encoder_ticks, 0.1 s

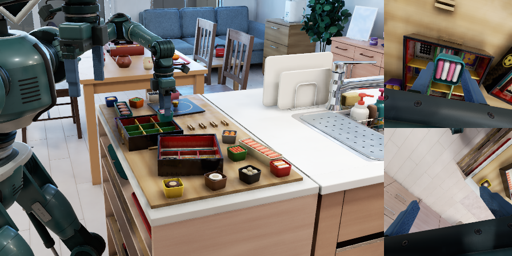R joints -21 135 47 97 -46 99 -143, 391 -273 360, 0 0 -100, 0 100 0, 110. L joints 115 65 -116 115 -83 82 78, 405 297 108, 1 0 -100, 51 -86 0, 48. Torso joints 375. Base. Camera 750 -1057 590, -17 92 -37, 98 18 0
1805,3585,2577,3146,1519,3170,417,110,3354,2787,724,3358,1108,2983,2936,48,375,0,0,2048

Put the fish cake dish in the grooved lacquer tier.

1805,3584,2577,3146,1519,3170,417,110,3353,2788,723,3359,1107,2982,2936,34,375,0,0,2048
